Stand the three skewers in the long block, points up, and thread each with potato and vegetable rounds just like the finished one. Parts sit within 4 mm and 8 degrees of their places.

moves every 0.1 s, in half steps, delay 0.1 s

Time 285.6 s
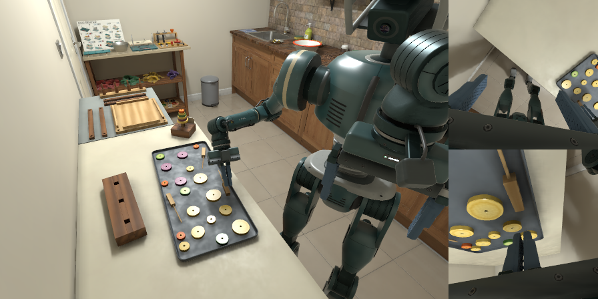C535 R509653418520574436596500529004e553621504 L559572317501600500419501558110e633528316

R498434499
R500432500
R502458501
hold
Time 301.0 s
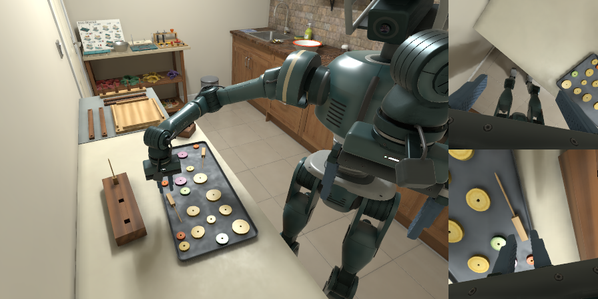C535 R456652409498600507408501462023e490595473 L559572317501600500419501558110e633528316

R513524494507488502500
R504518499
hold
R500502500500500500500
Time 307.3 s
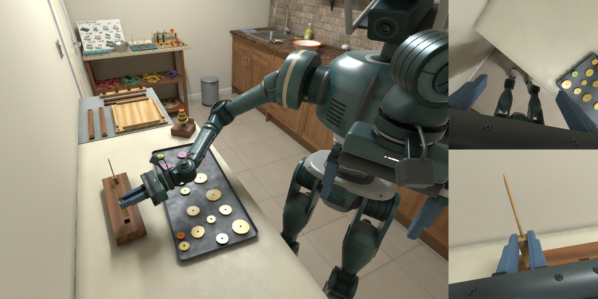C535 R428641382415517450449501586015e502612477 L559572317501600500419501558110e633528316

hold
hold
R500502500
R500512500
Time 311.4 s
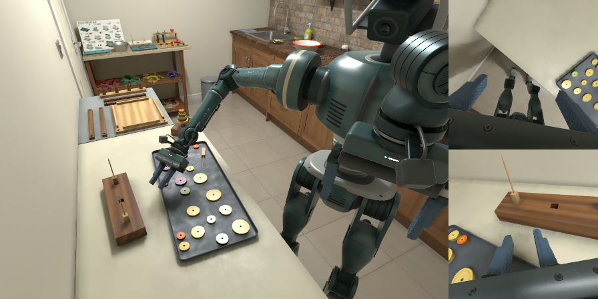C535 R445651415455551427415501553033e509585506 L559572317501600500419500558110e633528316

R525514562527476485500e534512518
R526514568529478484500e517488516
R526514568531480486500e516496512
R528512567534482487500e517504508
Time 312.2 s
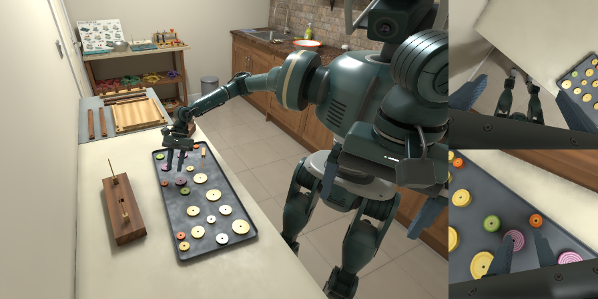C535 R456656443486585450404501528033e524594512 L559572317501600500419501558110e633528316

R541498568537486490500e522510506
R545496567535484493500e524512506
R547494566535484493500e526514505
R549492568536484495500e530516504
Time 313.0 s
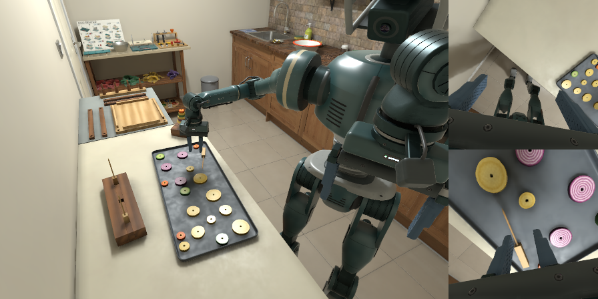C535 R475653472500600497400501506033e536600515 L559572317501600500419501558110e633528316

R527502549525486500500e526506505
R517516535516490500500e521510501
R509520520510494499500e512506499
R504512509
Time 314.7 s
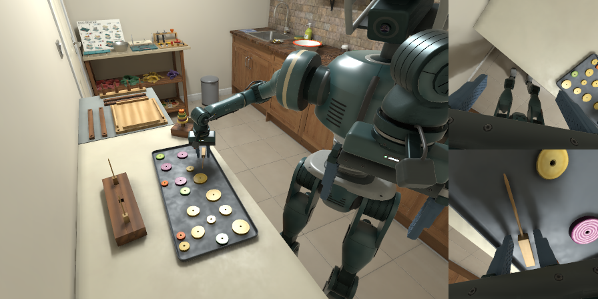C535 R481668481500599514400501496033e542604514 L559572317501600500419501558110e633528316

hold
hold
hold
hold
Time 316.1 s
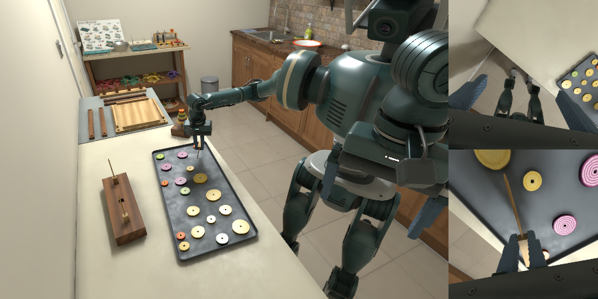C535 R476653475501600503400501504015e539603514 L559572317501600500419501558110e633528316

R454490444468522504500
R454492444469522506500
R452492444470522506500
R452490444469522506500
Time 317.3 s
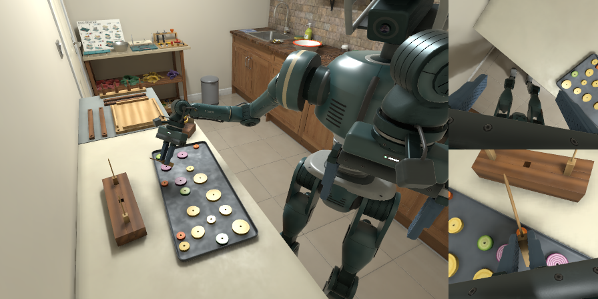C535 R446647439470579447414501550015e530622495 L559572317501600500419501558110e633528316

R455486446474522519500
R455486446474524519500e509538448
R455484446474524519500e507538442
R455486448477522521500e509534440
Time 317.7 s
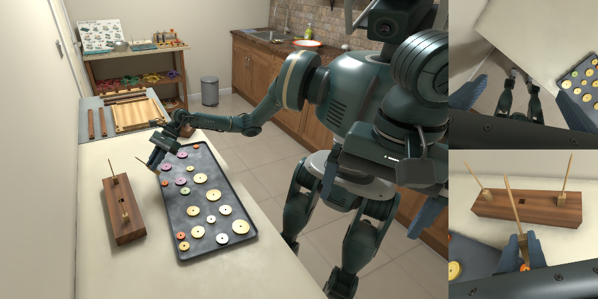C535 R436644428451562439423501564015e531629486 L559572317501600500419501558110e633528316

R455486448477522523500
R456484450478522525500
R456484450479522524500
R456484450480522526500
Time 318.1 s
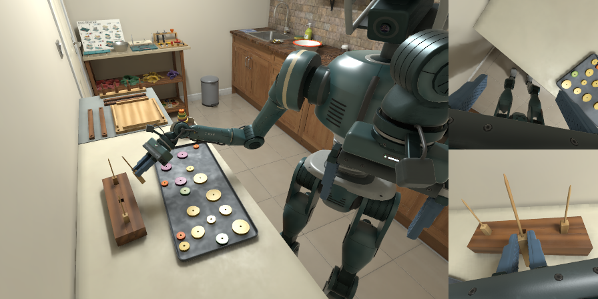C535 R426640416432542440434501575015e532636473 L559572317501600500419501558110e633528316

R456484450480522526500
R459492453482522525500
R463500460485520523500
R476516473491514515500
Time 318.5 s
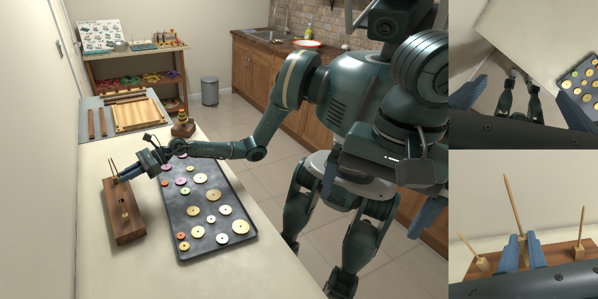C535 R417638406418521447446501584015e533639458 L559572317501600500419501558110e633528316

R488524487496508507500
R497520497
hold
hold
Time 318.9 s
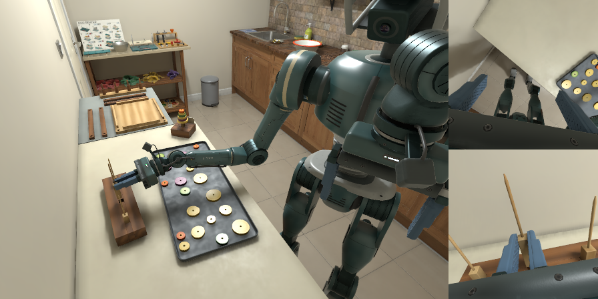C535 R415641403414515451451501587015e533640452 L559572317501600500419501558110e633528316

hold
R500508500
R502516499
R502520499
R502518499
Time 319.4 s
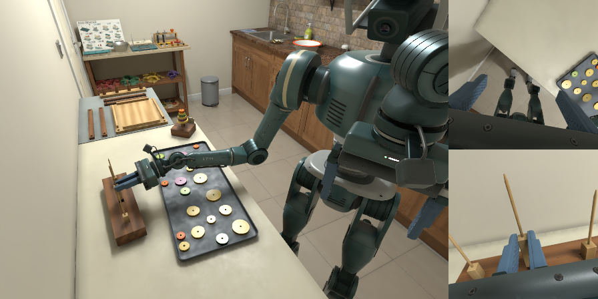C535 R415644403414515451451501587015e533640453 L559572317501600500419501558110e633528316

R500516500
R500512500
R500508500
R500508500
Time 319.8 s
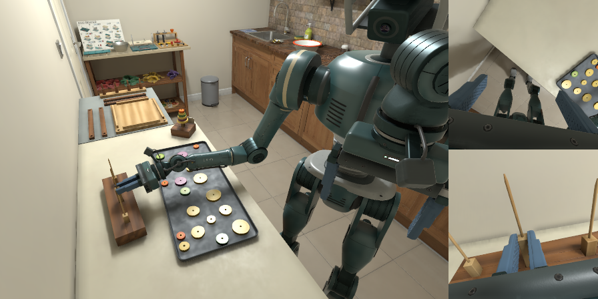C535 R415647403414515451451501587015e533640455 L559572317501600500419501558110e633528316

R500504500
hold
hold
R500508500
R500518500
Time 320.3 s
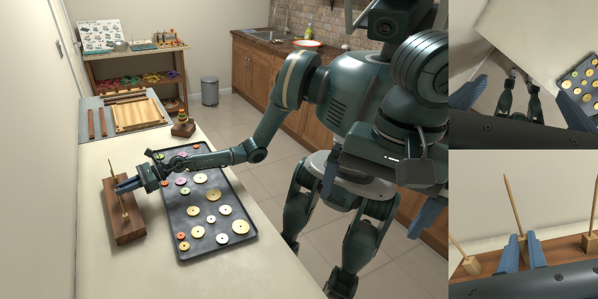C535 R415647403414515451451501587015e533640455 L559572317501600500419501558110e633528316

R500524500
R500524500
R500520500
R500514500500498500515
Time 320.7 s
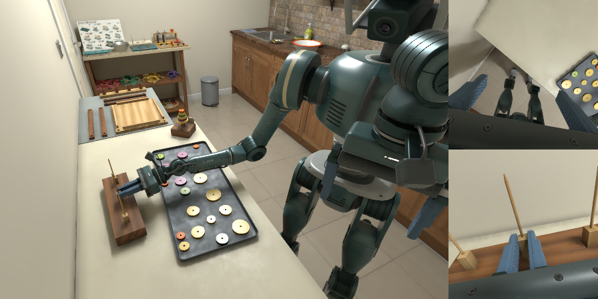C535 R415652403414515451451501587015e532639458 L559572317501600500419501558110e633528316

hold
R500502500500500500500
hold
R500500500
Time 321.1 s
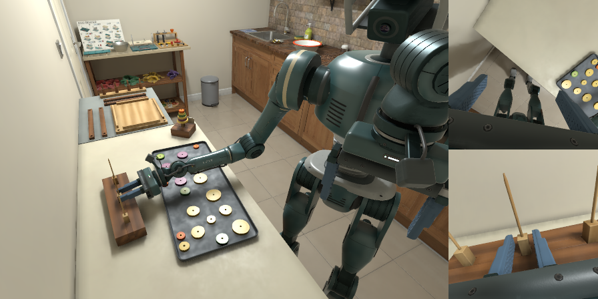C535 R415654403414515451450501587030e531638460 L559572317501600500419501558110e633528316

hold
hold
hold
hold
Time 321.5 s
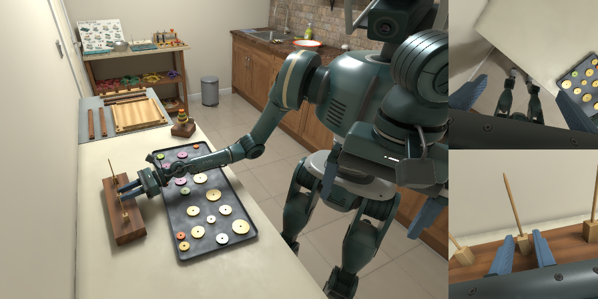C535 R415654403414515451450501587030e531638460 L559572317501600500419501558110e633528316

R512492507500500500539
R530484513
R559478522503496495500
R579476525507492488500
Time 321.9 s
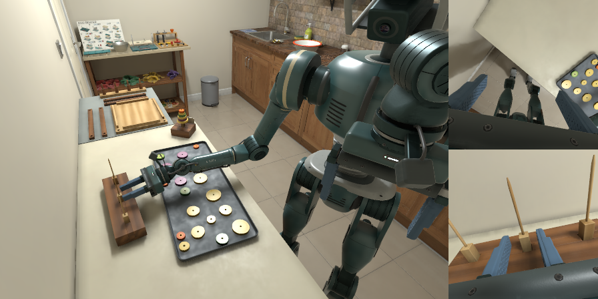C535 R419651405414515451450501587046e534640460 L559572317501600500419501558110e633528316

R588486520511488480500
R589498509516484475500
R588506506520482472500
R590508503520482472500
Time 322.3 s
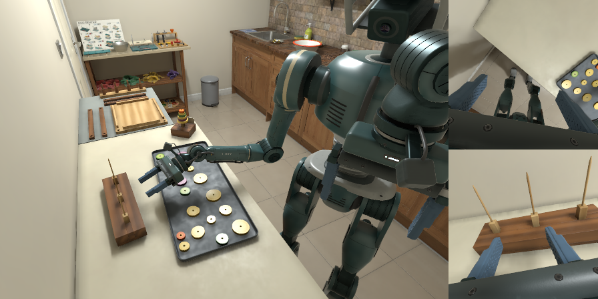C535 R438649409423533445442501582069e549643460 L559572317501600500419501558110e633528316

R590508505520482474500
R590506505522480474500
R591506507524480473500
R589506509524480475500
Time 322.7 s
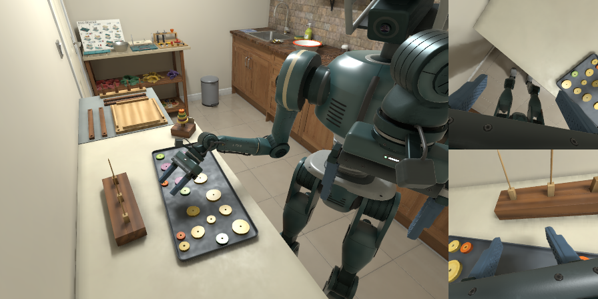C535 R457650411439555443432501574069e557642467 L559572317501600500419501558110e633528316

R590506511524480475500
R591504515524480475500
R590504518527480476500
R590506518527480478500
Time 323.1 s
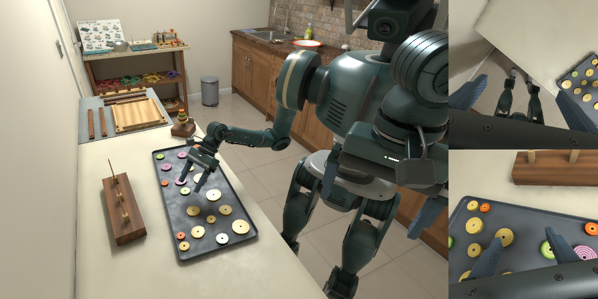C535 R476651414457574448423501564069e559639476 L559572317501600500419501558110e633528316

R585506517526482481500
R577508517524484481500
R553516513517488487500
R528524505509492494500
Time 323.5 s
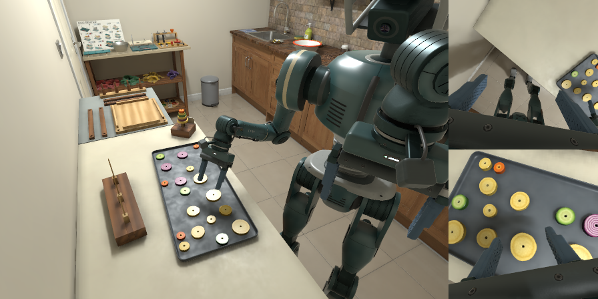C535 R492652418473587458416500555069e560636483 L559572317501600500419501558110e633528316

R511520501503496497500
hold
hold
hold
R499510498
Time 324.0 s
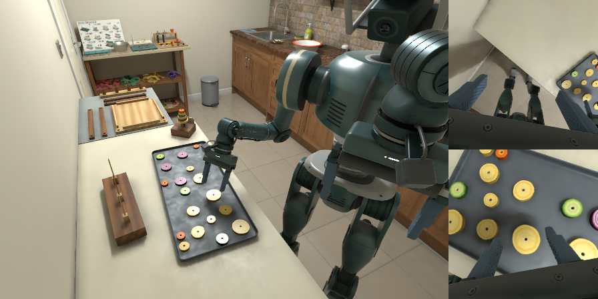C535 R494655418476588460415501553069e561635485 L559572317501600500419501558110e633528316

R499524498
R500542500e521504494
R500550500500500500497e523502494
R500542500e517500495
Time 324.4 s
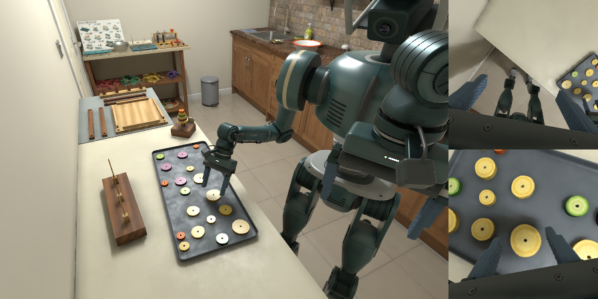C535 R494661418476588459415501553069e563635485 L559572317501600500419501558110e633528316

R500528500500500500497
R501514502500500500497
R501504502500500500497
R500500500500500500497
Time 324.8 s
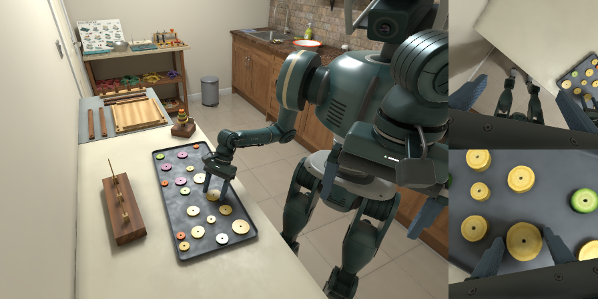C535 R494667418476588459415501553061e566635484 L559572317501600500419501558110e633528316

R500500500500500500497
R500500500500500500497
R500500500500500500497
R500500500500500500497
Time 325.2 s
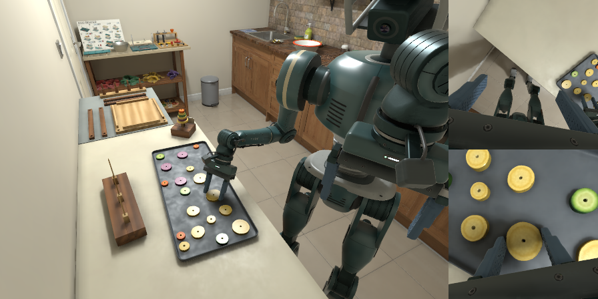C535 R494667418476588459415501553056e566635484 L559572317501600500419501558110e633528316

hold
R500500500500500500497
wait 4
R500484500500500500497
R498464499
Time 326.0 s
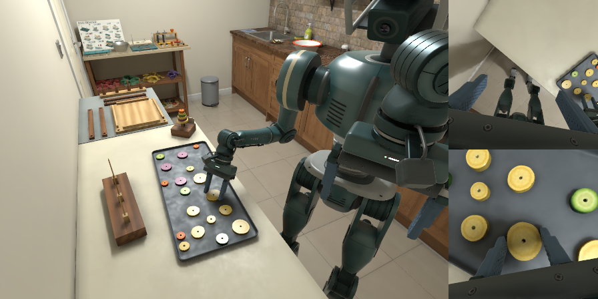C535 R494666418476588459415501553054e566635484 L559572317501600500419501558110e633528316

R486440493500502500500
R468426488500504500500
R440430477500506500500e405514463
R417448468499508498500e383504465
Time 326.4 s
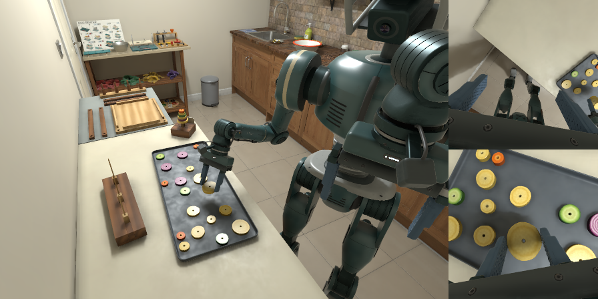C535 R490653417475588460416501554053e558636483 L559572317501600500419501558110e633528316

R403460463500510500500e373484480
R400460466500510500500e374466492
R399460469500510500500e387462480
R400460473500510500500e404468465
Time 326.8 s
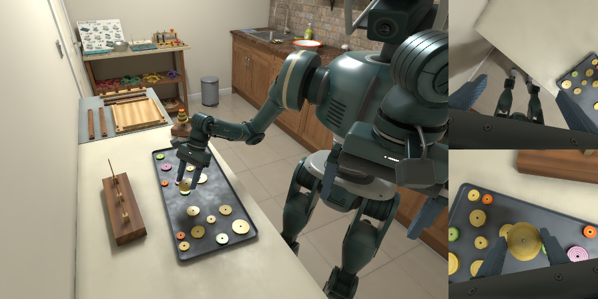C535 R469645409473589462420501560053e532634478 L559572317501600500419501558110e633528316

R398462475501510502500e416470456
R398462481501510502500e424466456
R397462486499510502500e431460458
R396462490498508501500e433456460
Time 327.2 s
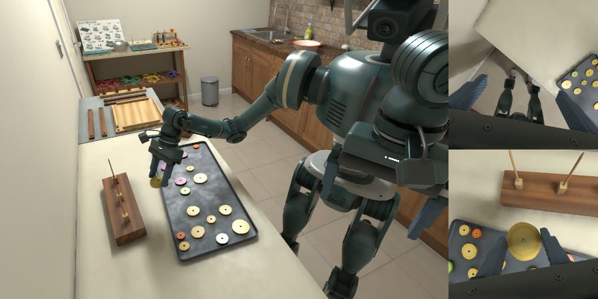C535 R448637405470589465424500565053e513626470 L559572317501600500419501558110e633528316

R395462493500508500500e435450457
R398462496501510502500e441448458
R402464497501510502500e449446458
R415472498499508502500
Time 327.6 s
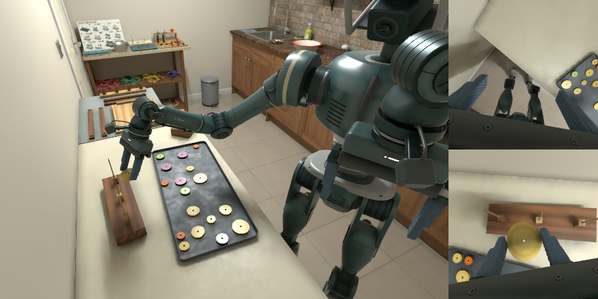C535 R426629403468589467429500571053e499616461 L559572317501600500419501558110e633528316

R441488497
R468504498501502502500
R487508499
hold
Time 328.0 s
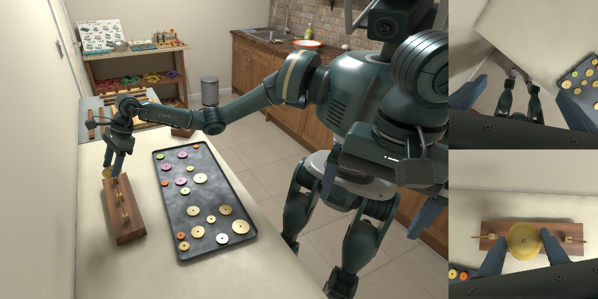C535 R415627403466589468431500573053e493608455 L559572317501600500419501558110e633528316

hold
hold
R501508498
R501516498
R502522499
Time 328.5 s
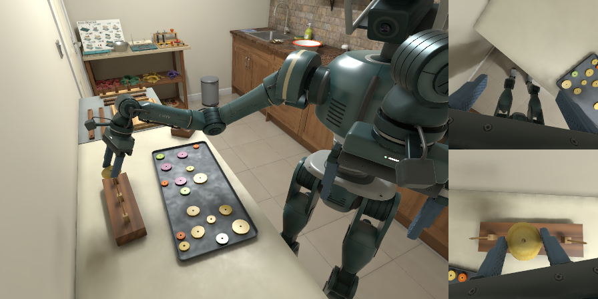C535 R415627403466588468431500573053e493608455 L559572317501600500419501558110e633528316

R502524499
R500530500
R500540500
R500554500
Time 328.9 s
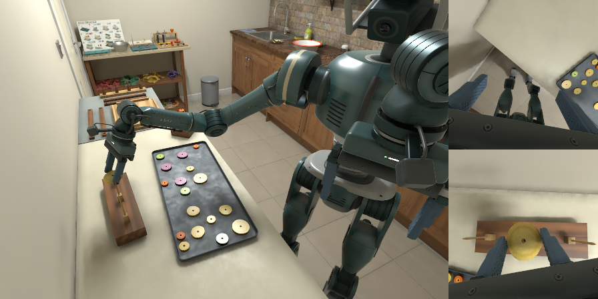C535 R415633403466588468431500573053e494610455 L559572317501600500419501558110e633528316

R502566499e518524497
R501566502e517524495
R500556500
R500538500
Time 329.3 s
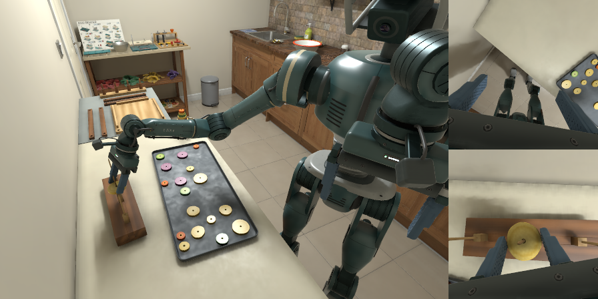C535 R415645403466588468431500573053e498615455 L559572317501600500419501558110e633528316

R500522500500500500517
hold
hold
hold
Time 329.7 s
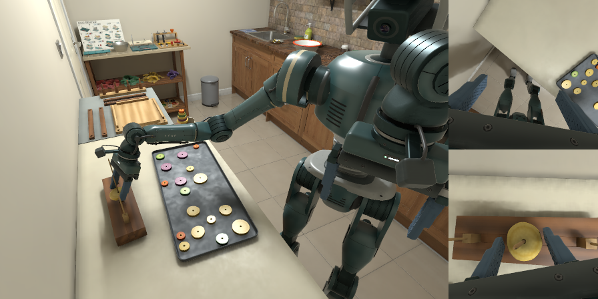C535 R415651403466588468431500573067e499616455 L559572317501600500419501558110e633528316

hold
R500500500
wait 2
R500486500
R500468500
R500438500
